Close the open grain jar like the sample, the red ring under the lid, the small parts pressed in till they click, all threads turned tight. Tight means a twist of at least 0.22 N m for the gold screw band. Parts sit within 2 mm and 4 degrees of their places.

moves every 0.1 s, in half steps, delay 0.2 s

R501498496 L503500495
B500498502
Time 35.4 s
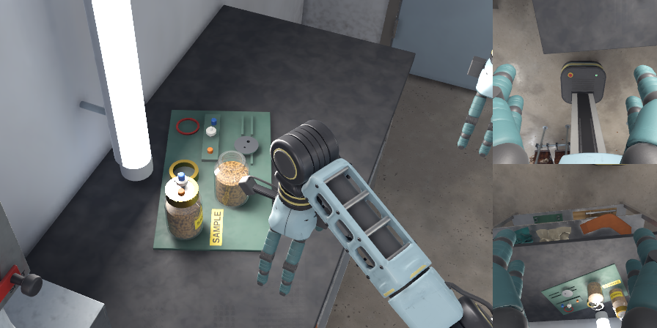C548 R609691452500600500454500411112t519434631i519566631m481566631r481434631e683659447 L523703390500600500545500589112t519566631i519434631m481434631r481566631e571677338

B501493507
B502486514
B503479522
B504473529
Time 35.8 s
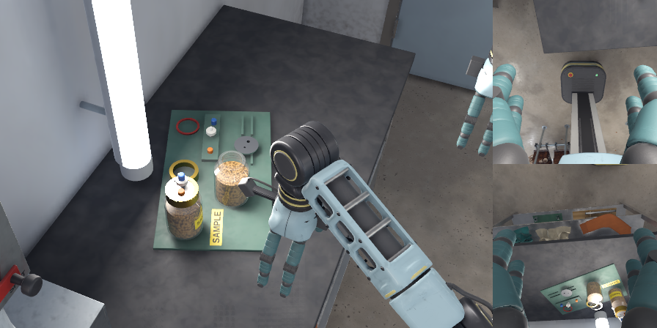C548 R608691453500600500456500410112t519434631i519566631m481566631r481434631e681659450 L523703389500600500544500590112t519566631i519434631m481434631r481566631e572677339

B505467535
R502500502 B506461541
B507455546
B508450551
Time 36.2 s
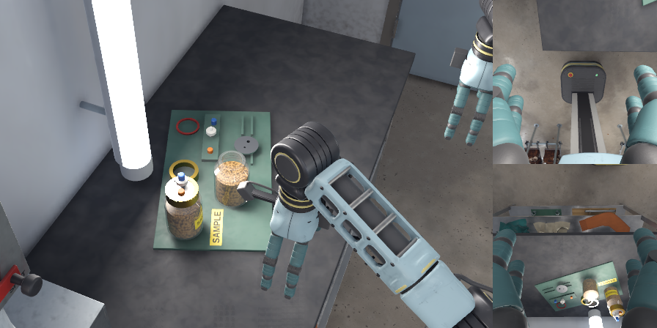C548 R601691461500600500465500406112t519434631i519566631m481566631r481434631e675659465 L523703389500600500534500594112t519566631i519434631m481434631r481566631e577677344

B509446556
B510443560
B511440563
B511438566
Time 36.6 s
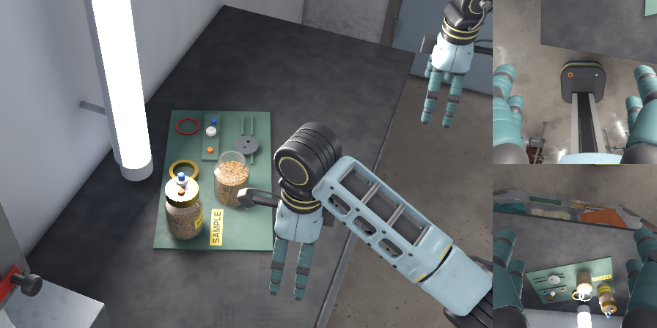C548 R590691472500600500481500402112t519434631i519566631m481566631r481434631e661659488 L524703388500600500518500598112t519566631i519434631m481434631r481566631e585677352

L502500498 B511436568
B511435568
B512435568
B512436567
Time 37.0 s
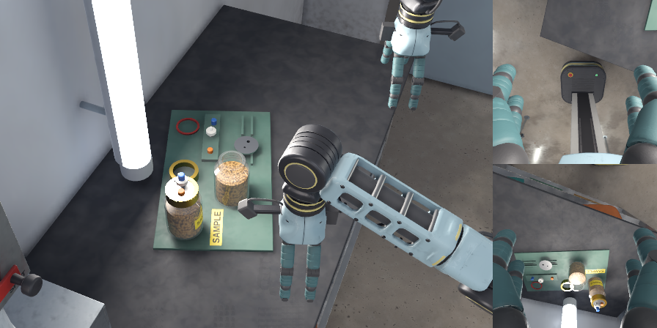C548 R572691483500600500501500400112t519434631i519566631m481566631r481434631e639659512 L525703387500600500498500600112t519566631i519434631m481434631r481566631e592678365

B511437566
B511439564
B510442561
B509446557
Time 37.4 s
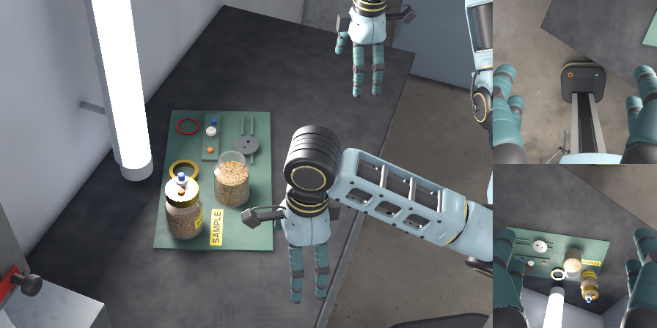C548 R553691490500600500521500402112t519434631i519566631m481566631r481434631e613659532 L526703387500600500479500598112t519566631i519434631m481434631r481566631e596678378

B508450553
B508454548
B507460542
B505466536
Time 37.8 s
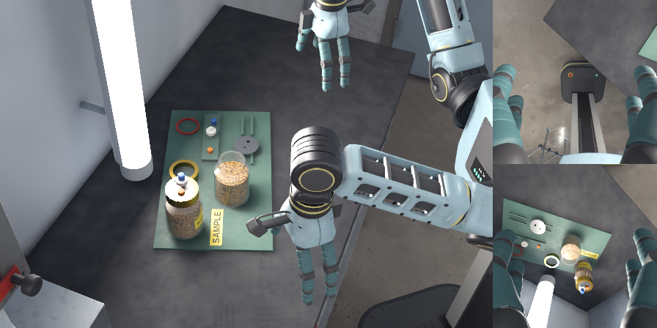C548 R538691492500600500536500407112t519434631i519566631m481566631r481434631e590659543 L527703386500600500463500593112t519566631i519434631m481434631r481566631e598678388

B504471530
B503477524
B502485516
B501492509
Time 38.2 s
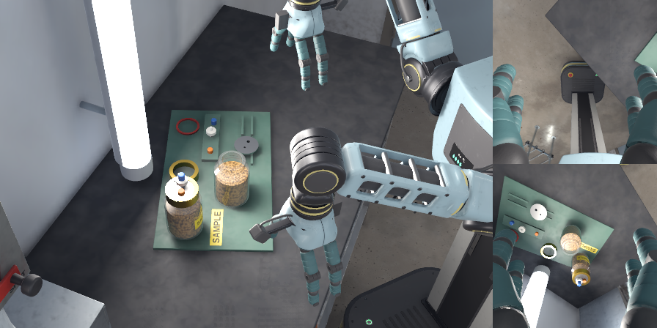C548 R529691492500600500544500410112t519434631i519566631m481566631r481434631e578659548 L527703386500600500455500589112t519566631i519434631m481434631r481566631e598677393

hold
hold
hold
hold
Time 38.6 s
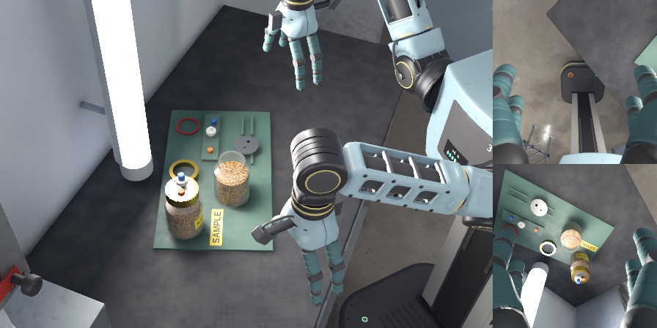C548 R527691492500600500546500411112t519434631i519566631m481566631r481434631e573659549 L527703386500600500453500588112t519566631i519434631m481434631r481566631e598677396

hold
hold
hold
hold
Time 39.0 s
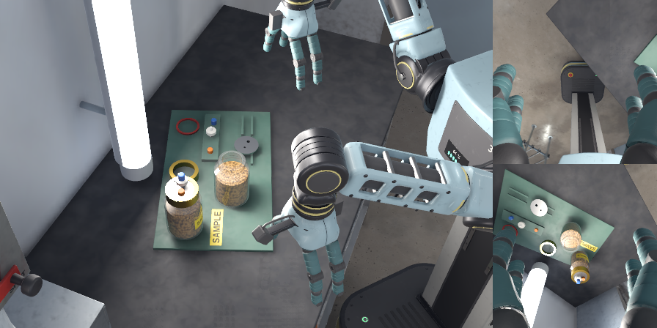C548 R527691492500600500546500411112t519434631i519566631m481566631r481434631e573659549 L527703386500600500453500588112t519566631i519434631m481434631r481566631e597678396

R504522499500492500500t500511500i500490500m500490500r500510500
R502548502500482500500t500512500i500488500m500488500r500512500
R495582507500474500500t500511500i500489500m500489500r500511500
R486604515500468500500t500510499i500490499m500490499r500510499
R469612530500466500500t500511500i500489500m500489500r500511500
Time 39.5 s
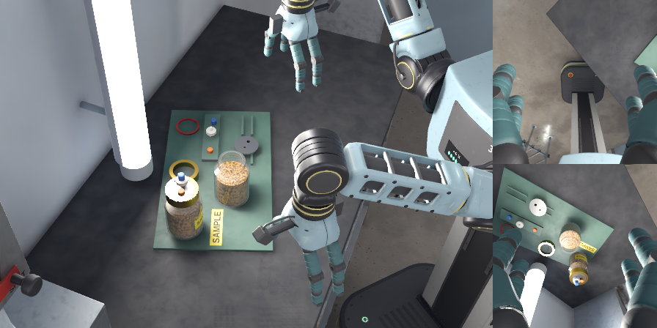C548 R527696492500600500551500414096t519445631i519556632m481556632r481444632e572661552 L528703386500600500453500588112t519566631i519434631m481434631r481566631e597678396

R453610543500462500500t500511500i500489500m500489500r500511500
R439602555500460502500t500512500i500489500m500489500r500511500
R430596563500458502500t500511500i500489500m500489500r500511500e465568534
R423588568500456502500t500512500i500489500m500489500r500511500e467568530
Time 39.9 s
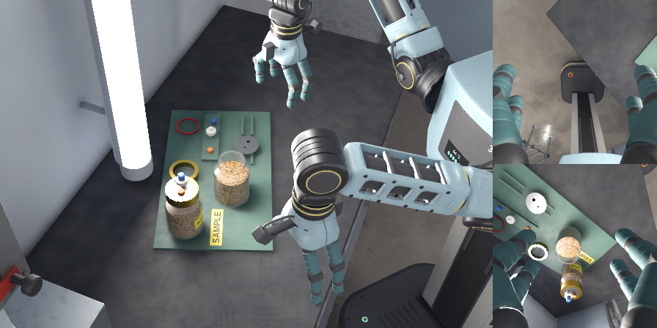C548 R522712496501600500565499424074t519456631i519546631m481546631r481454631e568668557 L527703386500600500453500588112t519566631i519434631m481434631r481566631e597678396

R419584573500456502500t500512500i500489500m500489500r500511500
R418580575500456502500t500512500i500488500m500488500r500512500
R416578578500456502500t500513500i500488500m500488500r500512500
R415576580502456502500t500511500i500487500m500487500r500513500
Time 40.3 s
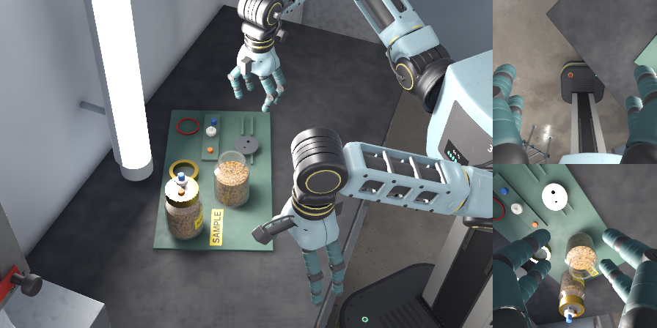C548 R508729509501600499583499445043t519472631i519532632m481532632r481468632e562681563 L527703386500600500453500588112t519566631i519434631m481434631r481566631e598677396

R413574580503456504500t500506500i500488500m500488500r500512500
R413574580503458504500t500503500i500494500m500494500r500506500
R413572580501460504500t500503499i500496499m500496499r500504499
R413572580501462504500t500501500
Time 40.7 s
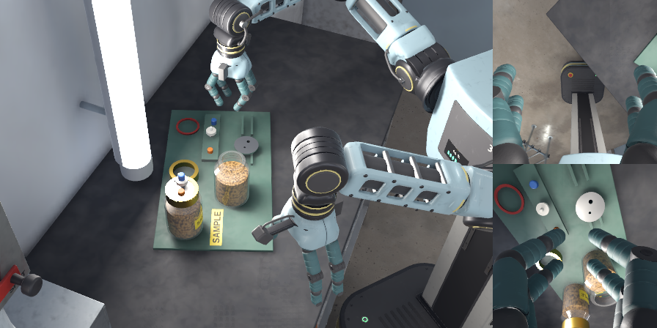C548 R493742521501600499595499467018t519484631i519518632m481518632r481482632e557686562 L527703386500600500453500588112t519566631i519434631m481434631r481566631e598677396

R414572578501464504500
R419570573503468504500t500499500i500499500m500499500r500501500
R428564563503472504500
R444556548503480504500
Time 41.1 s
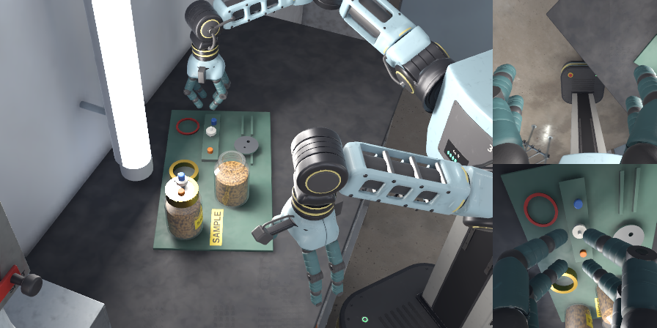C548 R479754534501600499599499489014t519485631i519516631m481516631r481484631e550690556 L527703386500600500453500588112t519566631i519434631m481434631r481566631e598677396

R463546533
R481528518
R493512507
R498502500
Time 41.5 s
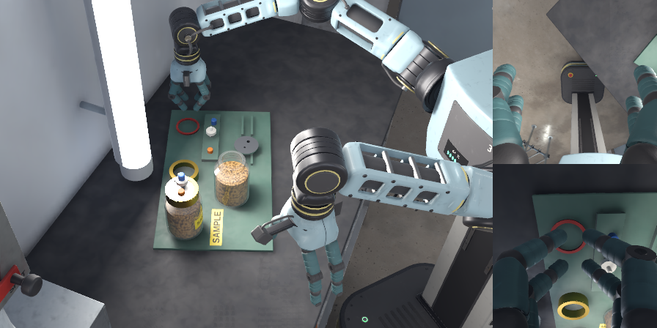C548 R470764542501600500600499499014t519485631i519515631m481515631r481485631e545694551 L527703386500600500453500588112t519566631i519434631m481434631r481566631e598677396

hold
hold
hold
hold
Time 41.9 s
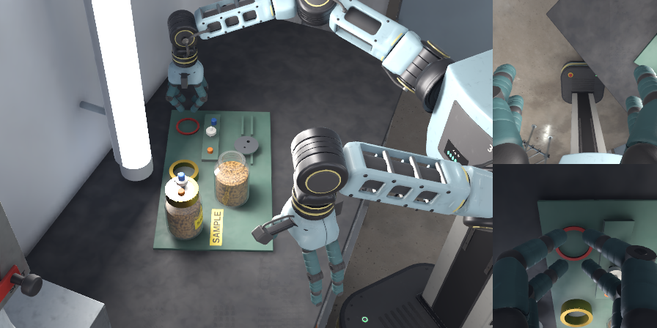C548 R469765543500600500600500500014t519485631i519515631m481515631r481485631e544694550 L527703386500600500453500588112t519566631i519434631m481434631r481566631e598677396

hold
R508494499
hold
hold
hold
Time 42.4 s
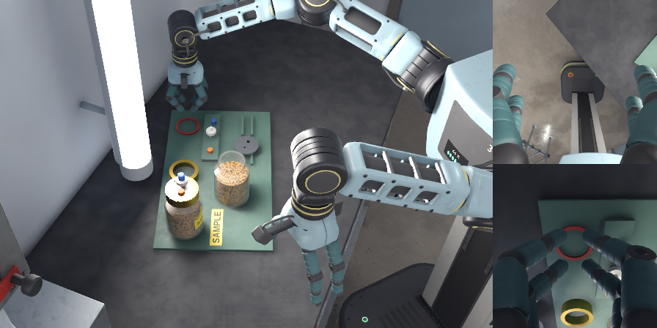C548 R469765543500600500600500499014t519485631i519515631m481515631r481485631e545694551 L527703386500600500453500588112t519566631i519434631m481434631r481566631e598677396

hold
R502516500t500505500i500495500m500495500r500505500
R502534500
R500548500498500498500t500501500i500499500m500499500r500501500
R500550500t500508497i500488495m500488495r500512495
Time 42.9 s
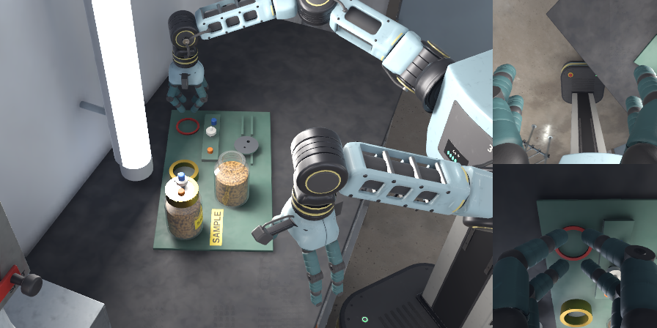C548 R469767543500600500600500499008t519488631i519512631m481512631r481488631e544695551 L527703386500600500453500588112t519566631i519434631m481434631r481566631e598677396

R500544502500500500500t500501500i500499500m500499500r500501500
R502536502t500507498i500490496m500490496r500510496
R505526505t500511495i500484492m500484492r500516492
R504516511t500498501i500503502m500503502r500497502
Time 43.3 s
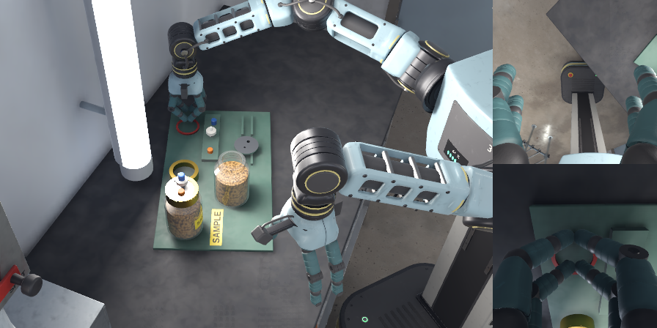C548 R469775543501600500600499499000t519492630i519507629m481507630r481493630e542698549 L527703386500600500453500588112t519566631i519434631m481434631r481566631e598677396

R504508524m500504502r500496502
R503502538
R503500554
R505498564
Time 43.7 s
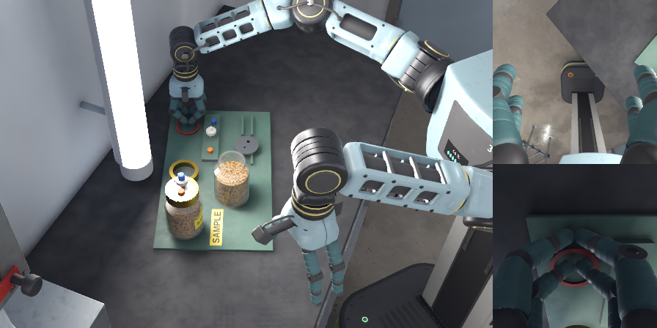C548 R469777546500600500600500499002t519491631i519509631m481509631r481491631e542699549 L527703386500600500453500588112t519566631i519434631m481434631r481566631e598677396

R505498562
R503498554i500501500
R503500540
R503502530
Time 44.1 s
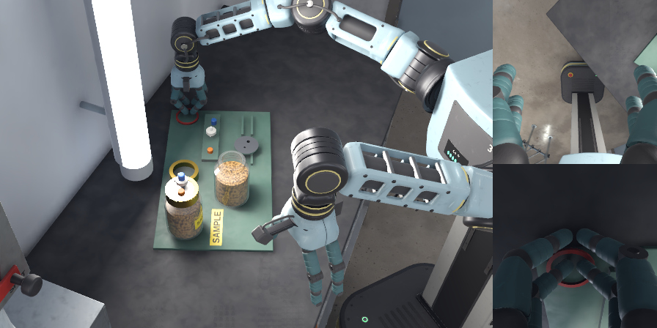C548 R469777556500600499600500499003t519490631i519510631m481509631r481491631e543702551 L527703386500600500453500588112t519566631i519434631m481434631r481566631e598677396

R504506522
R505510517m500501500r500499500e490506488
R503510516500500500500e489504482
R504504513e488498480
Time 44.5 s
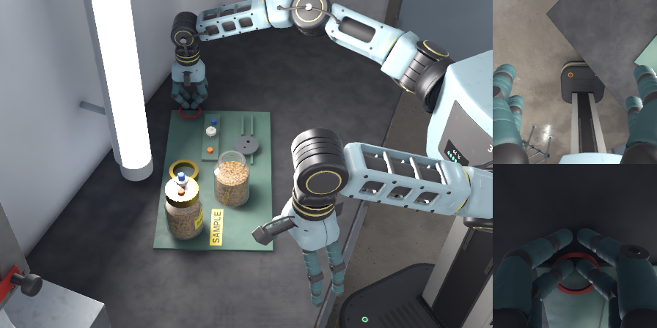C548 R469778560500600499600500499003t519490631i519510631m481509631r481491631e543703551 L527703386500600500453500588112t519566631i519434631m481434631r481566631e598677396

R505502515e488498480
R503500518m500501501r500498501e492498479
R502498514e493500485
R503492504e496496490
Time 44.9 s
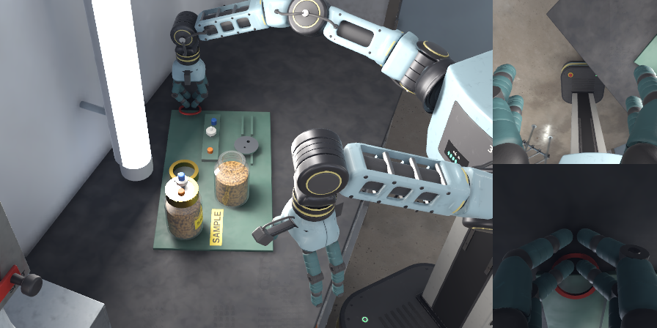C548 R469779563500600499600500500003t519490631i519510631m481509630r481491630e541702548 L527703386500600500453500588112t519566631i519434631m481434631r481566631e598678396

R504484489m500502501r500498502e499486494
R504474479
R505476481m500501500r500499500
Rr500501499
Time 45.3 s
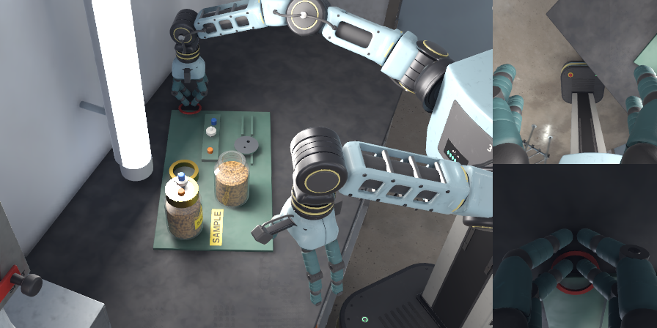C548 R469778563500600499600500499003t519490631i519510631m481510631r481489632e541700547 L527703386500600500453500588112t519566631i519434631m481434631r481566631e598677395

hold
hold
Rt500494500i500506500m500505500r500494500
Rt500482500i500518500m500517500r500482500
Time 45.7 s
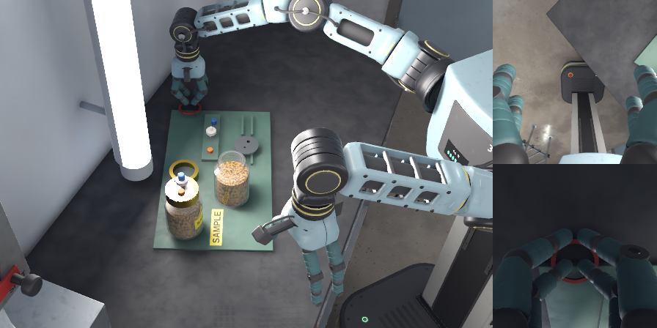C548 R469776561500600500600500500003t519490631i519510631m481511631r481490631e541699547 L527703386500600500453500588112t519566631i519434631m481434631r481566631e598677395

Rt500471500i500529500m500528500r500471500
Rt500474500i500526500m500526500r500474500
hold
hold
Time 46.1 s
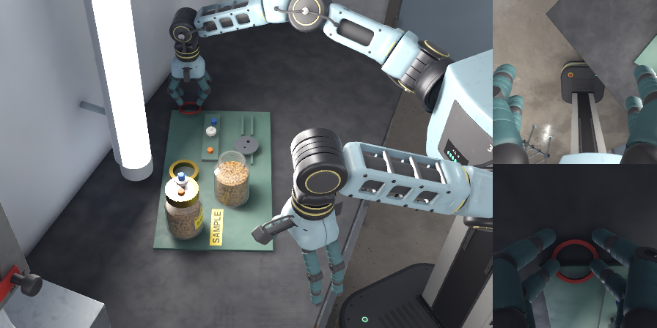C548 R469776561500600499600500500053t519464631i519534632m481533632r481466632e541699547 L527703386500600500453500588112t519566631i519434631m481434631r481566631e598677395

hold
hold
R504498497
R505506495500498500500
R505514493500496500500
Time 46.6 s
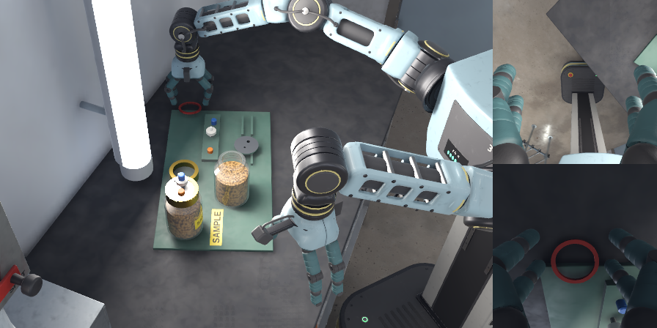C548 R469776561500600499600500500067t519458631i519541631m481541631r481459631e541699547 L527703386500600500453500588112t519566631i519434631m481434631r481566631e598677395

R505518493
R503516495
R504510497
hold
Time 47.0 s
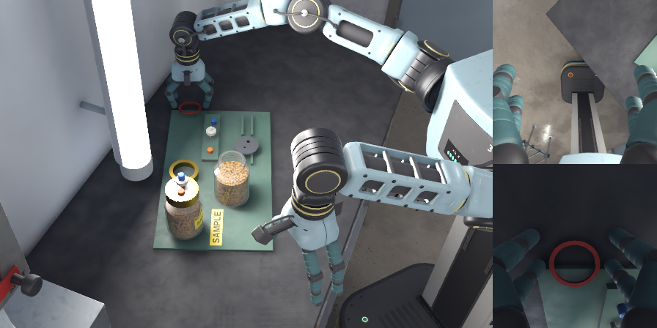C548 R469779560501600499600499501067t519458631i519541631m481541631r481459631e541700547 L527703386500600500453500588112t519566631i519434631m481434631r481566631e598677395

R504500499500500502500
hold
hold
hold
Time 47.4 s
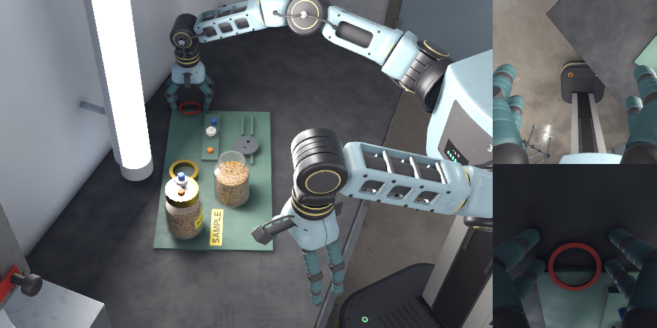C548 R469779560500600499600500501068t519458631i519541631m481541631r481459631e541700547 L527703386500600500453500588112t519566631i519434631m481434631r481566631e598677395

Rt500505500i500495500m500496500r500505500
hold
Rt500505500m500496500
Rt500502500
Rt500502500i500496500m500496500r500504500
Rt500502500
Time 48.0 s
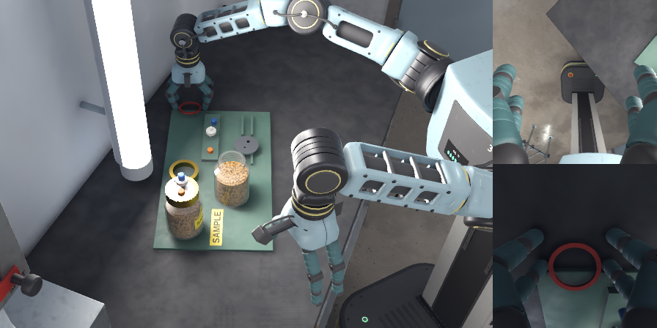C548 R469779560500600500600500501059t519463631i519538631m481538631r481463631e541700547 L527703386500600500453500588112t519566631i519434631m481434631r481566631e598677395

Rt500503500i500496500r500504500
Rm500496500
Rt500503500i500497500r500504500
hold
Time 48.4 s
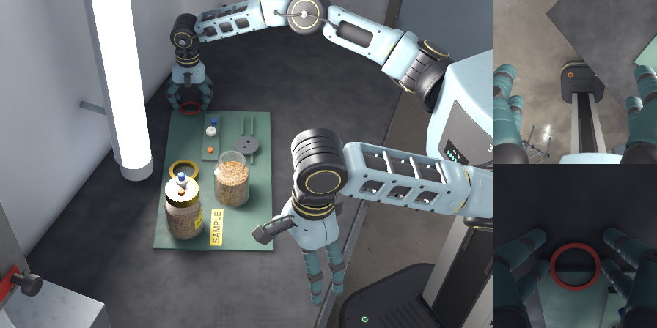C548 R469779560500600500600500501054t519465631i519535631m481536631r481465631e541700547 L527703386500600500453500588112t519566631i519434631m481434631r481566631e598677395

hold
Rt500501500i500498500m500497500
R504496499t500501500
R504490499
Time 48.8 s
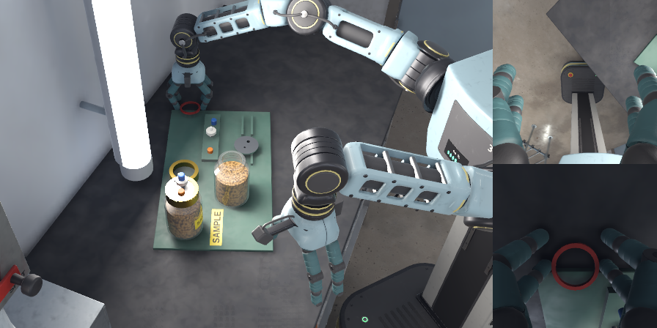C548 R469779560500600500600500501050t519467631i519533631m481534632r481467631e541700547 L527703386500600500453500588112t519566631i519434631m481434631r481566631e598677395

R504480499
R506468499t500497500i500503500m500503500r500497500
R506466497r500496500
hold
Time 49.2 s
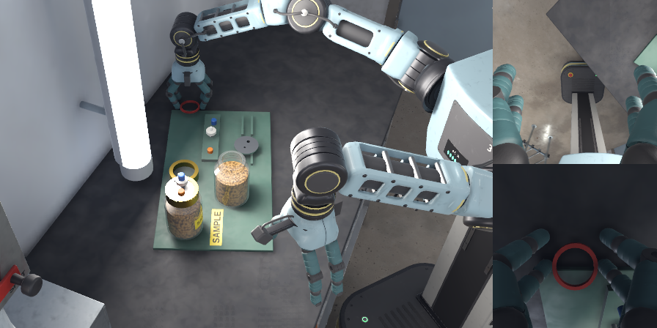C548 R469777561500600500600500501049t519467631i519532631m481533632r481467631e541699547 L527703386500600500453500588112t519566631i519434631m481434631r481566631e598677395

Rr500499500
hold
hold
hold
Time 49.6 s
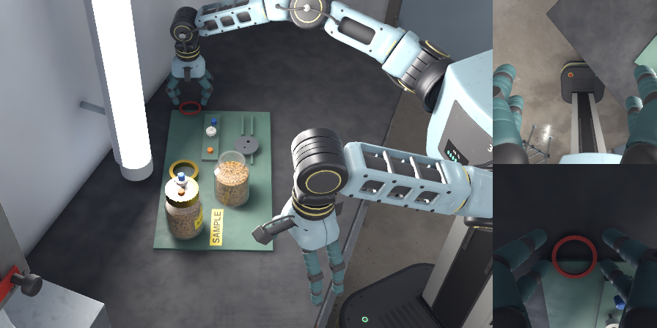C548 R469775560500600500600500501054t519465631i519535631m481536632r481464631e542697547 L527703386500600500453500588112t519566631i519434631m481434631r481566631e598677395

R504496499t500505500i500495500m500495500r500505500
hold
Rt500505500i500495500m500495500r500505500
Rt500505500i500495500m500495500r500505500
R504498499500502500500t500505500i500495500m500494500r500506500
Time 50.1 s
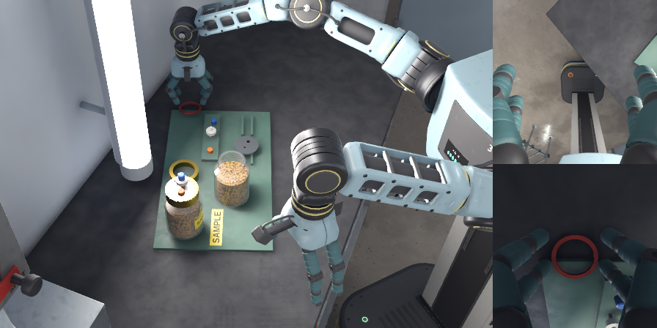C548 R469774560500600500600500501046t519469631i519531631m481532632r481468631e542697547 L527703386500600500453500588112t519566631i519434631m481434631r481566631e598677395

Rt500505500i500494500m500494500r500506500
Rt500505500i500494500m500494500r500506500
Rt500505500i500494500m500493500r500506500
Rt500505500i500494500m500493500r500506500
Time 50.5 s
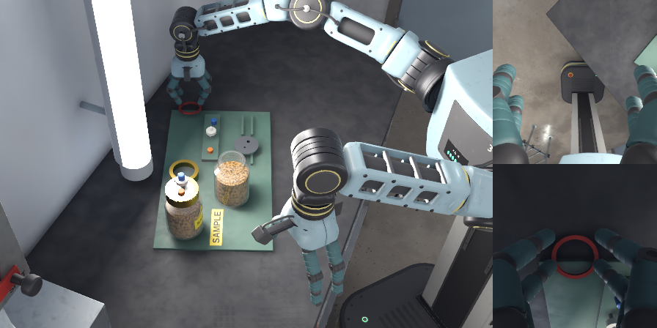C548 R469775560500600500600500501037t519474631i519527631m481527632r481473632e542697547 L527703386500600500453500588112t519566631i519434631m481434631r481566631e598677395

R504496499500502500500t500505500i500494500m500493500r500506500
Rt500505500i500494500m500493500r500506500
Rt500505500i500494500m500493500r500506500
Rt500505500i500494500m500493500r500506500
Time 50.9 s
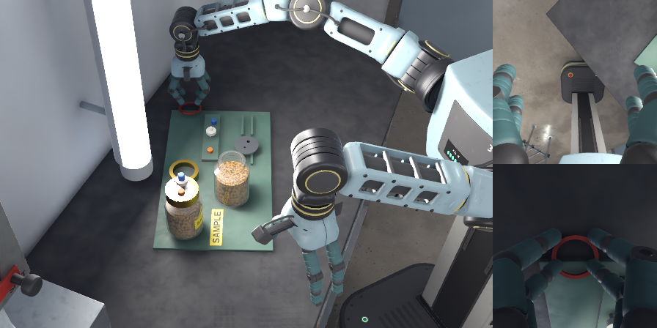C548 R469775560500600499600500500023t519480631i519520631m481519632r481480632e541697547 L527703386500600500453500588112t519566631i519434631m481434631r481566631e598677395

R506498499t500505500i500494500r500506500
R506508499i500498499m500498499r500503499
R504520501t500508497i500488495m500487495r500512495
R505524503t500501499i500498499m500498499r500502499
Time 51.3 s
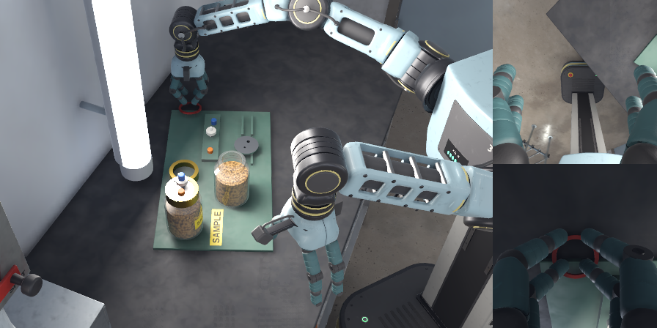C548 R469774560500600499600500500010t519486631i519513631m481512632r481487632e541697547 L527703386500600500453500588112t519566631i519434631m481434631r481566631e598677395

R503522508t500506497i500489496m500489495r500511496
R504514510t500511495i500484492m500483491r500517491
R504508511t500513494i500481490m500480489r500520489
R504502513t500509496i500487493m500485492r500515492
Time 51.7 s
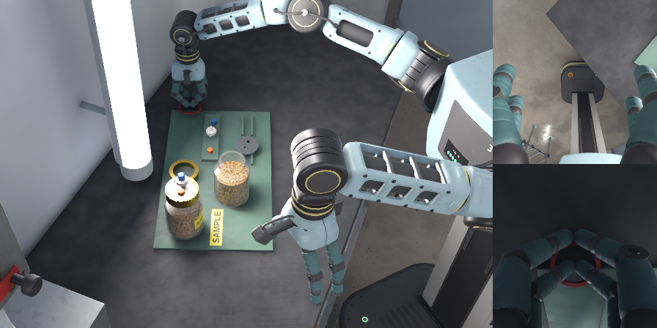C548 R469778561500600499600500500000t519492629i519505629m481506629r481493629e541700547 L527703386500600500453500588112t519566631i519434631m481434631r481566631e598677395

R504498513t500496502i500507503m500506502r500495502
R503494508
R504490499t500496502m500506502
R504482487t500498501
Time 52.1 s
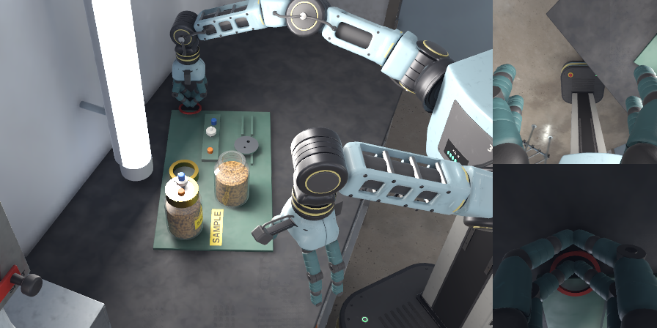C548 R469779564500600499600500500000t519492630i519506629m481507630r481492630e540702547 L527703386500600500453500588112t519566631i519434631m481434631r481566631e598677395

R504474479
R505478481
Rm500499500
Rt500501500i500499500r500501500
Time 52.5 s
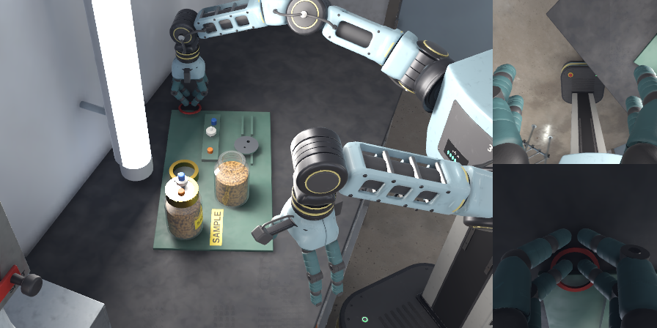C548 R469777562500600499600500500005t519489631i519511631m481511631r481489631e541700547 L527703386500600500453500588112t519566631i519434631m481434631r481566631e598677395

hold
R504496499
hold
Rt500488500i500512500m500512500r500488500
Rt500476500i500524500m500524500r500476500
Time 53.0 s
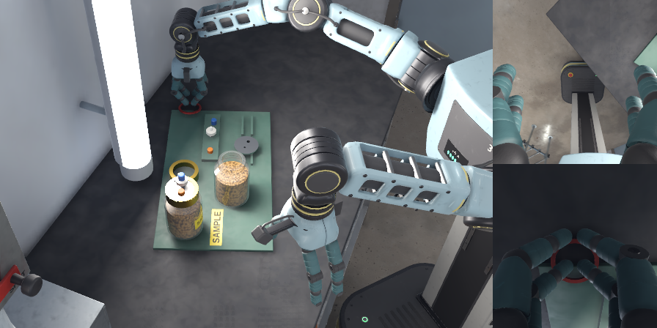C548 R469776561500600499600500500004t519490631i519510631m481510631r481490631e541698547 L527703386500600500453500588112t519566631i519434631m481434631r481566631e598677395

Rt500471500i500530500m500530500r500470500
hold
hold
hold
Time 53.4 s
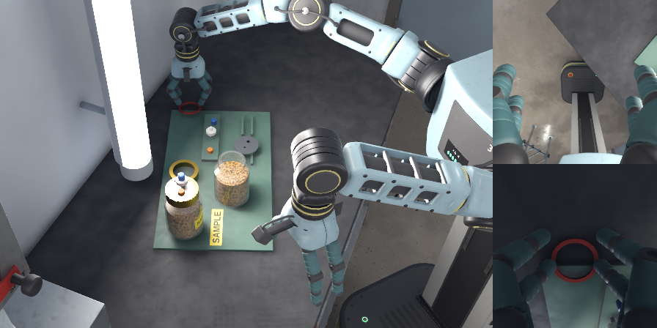C548 R469776561500600499600500500053t519464631i519533632m481533632r481467631e541698547 L527703386500600500453500588112t519566631i519434631m481434631r481566631e598677395

hold
Rt500499500
R504502497502498502500
R503510493
R505516491500496502500
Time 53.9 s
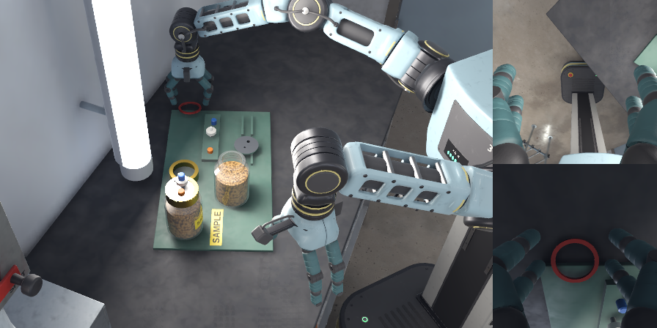C548 R469776561500600500600500500067t519458631i519541631m481542631r481459631e541698547 L527703386500600500453500588112t519566631i519434631m481434631r481566631e598677395

R505518493500498500500
R503514495
hold
hold
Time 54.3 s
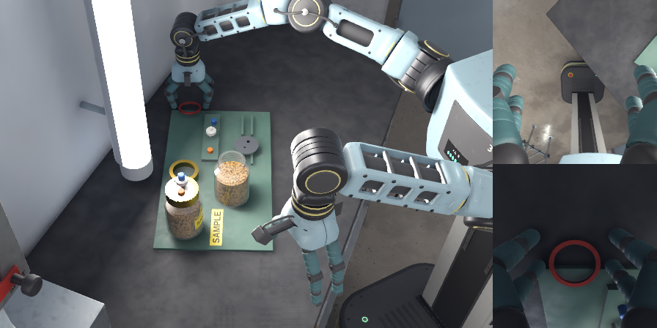C548 R469779560500600500600500501067t519458631i519541631m481542631r481459631e541699547 L527703386500600500453500588112t519566631i519434631m481434631r481566631e598677395

hold
Rr500499500
hold
Rt500505500i500495500m500495500r500505500
R506498499
Rt500505500m500495500r500505500
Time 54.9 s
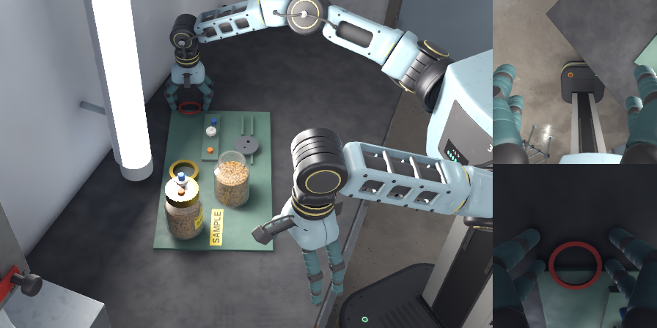C548 R468779560500600500600500501067t519458631i519541631m481542631r481459631e541700546 L527703386500600500453500588112t519566631i519434631m481434631r481566631e598677395

Ri500496500m500496500r500505500
R506498499t500502500i500496500m500496500r500505500
Rt500502500r500505500
Rt500502500i500497500m500496500
Rt500502500r500504500
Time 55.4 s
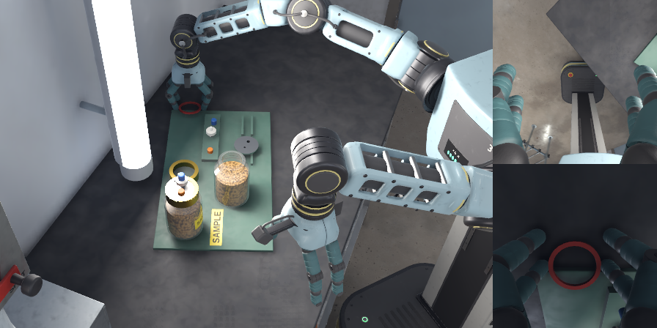C548 R469779560500600500600500501054t519464631i519535631m481536631r481464631e541700547 L527703386500600500453500588112t519566631i519434631m481434631r481566631e598677395

Rt500502500
Ri500498500
Rr500503500
Rt500499500i500500499m500500499r500501500
R504498499t500501500i500499500m500498500r500503500
R504492499
R504486499i500499500m500498500
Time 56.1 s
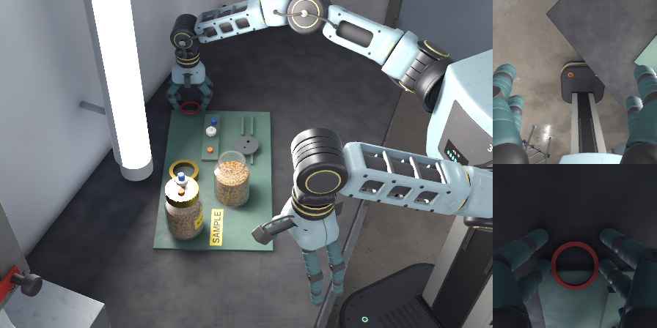C548 R469779560500600500600500501050t519466631i519533631m481534631r481466631e541700547 L527703386500600500453500588112t519566631i519434631m481434631r481566631e598677395

R504474499t500497500i500503500m500502500r500498500
R504466499t500497500m500503500r500497500
R504472499
R504482497
